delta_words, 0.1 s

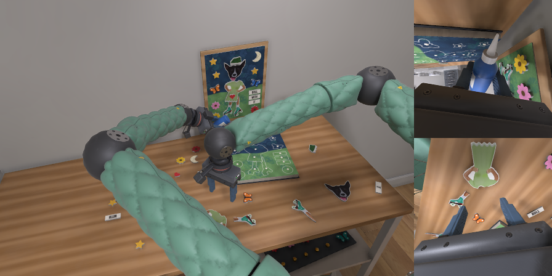R 2 731 624, 0 100 0, -83 0 56, 67. L 12 749 1015, 75 54 38, -25 -30 92, 37. Base. Camera 835, -4 63 78, 100 7 0

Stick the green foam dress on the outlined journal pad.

R left 36 down 27 near 32 cw 8 L left 7 up 1 near 2 tipaway 0 close 5 B500500500
